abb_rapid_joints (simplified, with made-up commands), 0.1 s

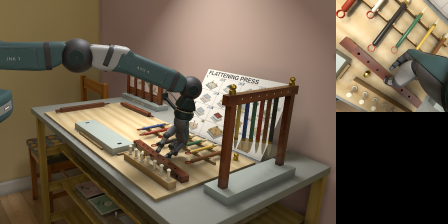R joints -13 79 33 79 -20, 650 134 39, -64 -36 -68, 55 41 -73, 15, tips 16 26 124, 16 68 126, 6 43 69. Torso joints 623. Base. Camera 654 -841 462, 1 96 -28, 100 1 5
MoveAbsJ [-12.6,78.6,32.7,79.4,-20.4], v10, fine, tool0;
g_MoveTo 14.8;
Set_thumb [15.9,25.8,123.9];
Set_index [15.5,67.6,125.6];
Set_middle [6.4,43.4,68.9];
Set_torso [622.8];
Set_base [0.0,0.0,0.0];

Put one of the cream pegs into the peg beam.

MoveAbsJ [-12.6,78.5,32.8,79.3,-20.4], v10, fine, tool0;
g_MoveTo 15.0;
Set_thumb [14.9,25.6,123.9];
Set_index [15.5,67.4,126.0];
Set_middle [6.4,43.2,72.0];
